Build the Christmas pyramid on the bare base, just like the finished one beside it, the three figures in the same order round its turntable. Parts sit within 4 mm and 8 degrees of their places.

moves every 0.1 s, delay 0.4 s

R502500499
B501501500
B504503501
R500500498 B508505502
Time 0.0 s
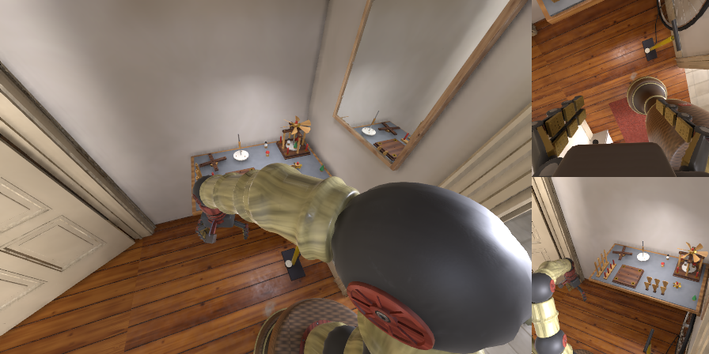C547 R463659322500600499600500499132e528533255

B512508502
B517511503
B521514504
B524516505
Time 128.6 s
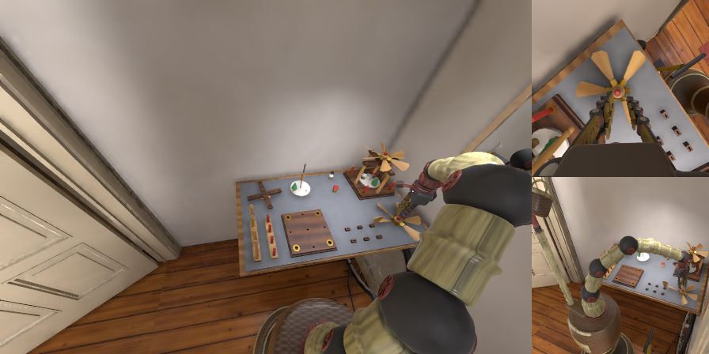C546 R656677364518598499462506408026e583553292

R463487492496484475500
R469491493497487479500
R477499495497490484500
R484507497498493488500
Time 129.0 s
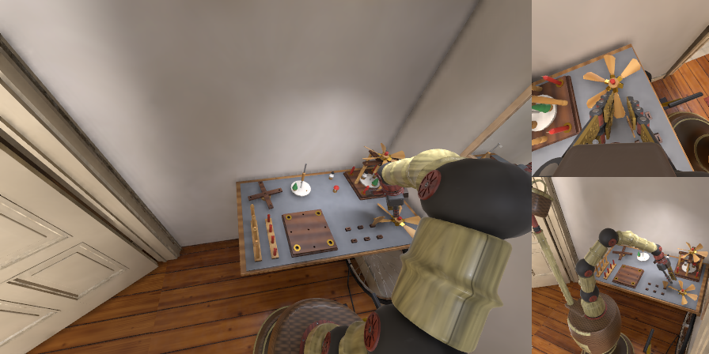C546 R639668360559580503493509401026e563546282

R492515498499496493500
R497522498
R500524499
R500523500
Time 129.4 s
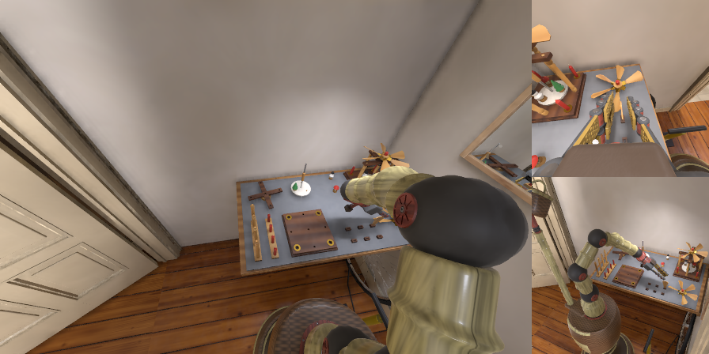C546 R628665358578562512512505401026e556548278

R500518500
R500513499
R500505499500500500500
hold
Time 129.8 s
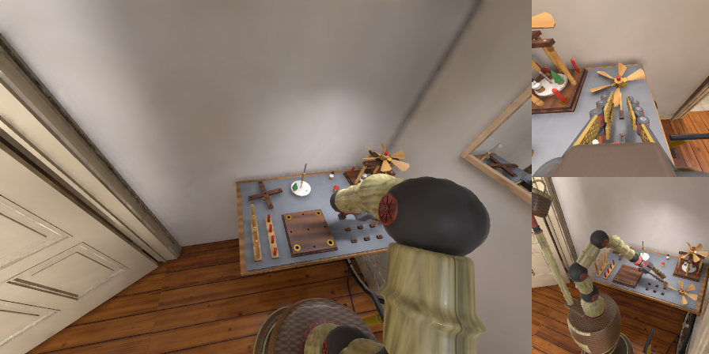C546 R625674358581557515515503401026e556553283

hold
hold
R500499499
R501499499
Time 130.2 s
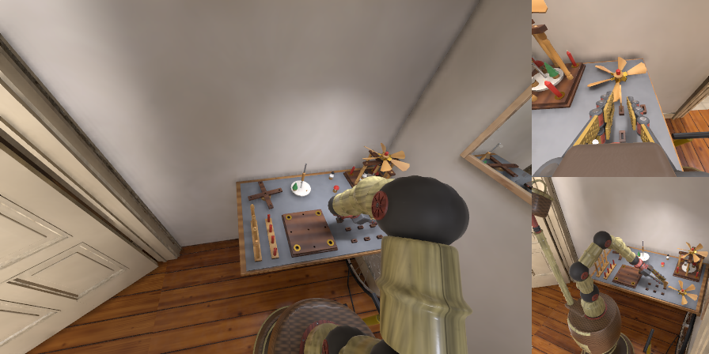C546 R625680358581557514515503401026e556557287

hold
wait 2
R500499499500500500474
hold
hold
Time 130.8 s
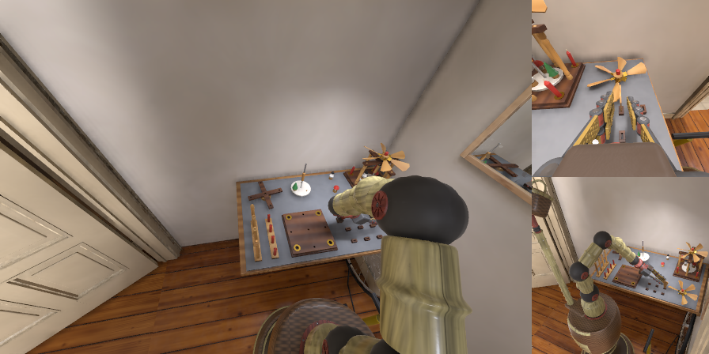C546 R625681358581557514515503401026e557557287

hold
hold
hold
hold
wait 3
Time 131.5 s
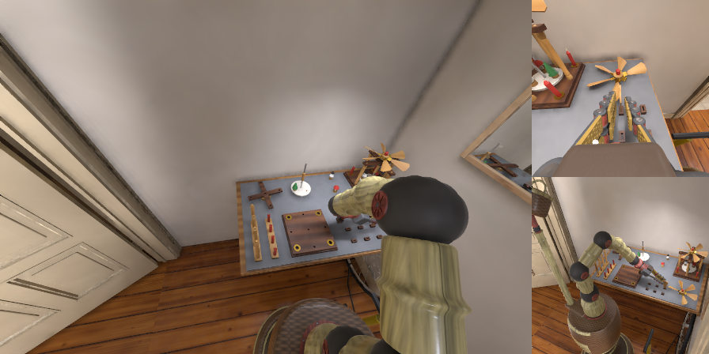C546 R625681358581557514515503401013e557557287

hold
hold
R500496499
R500490498
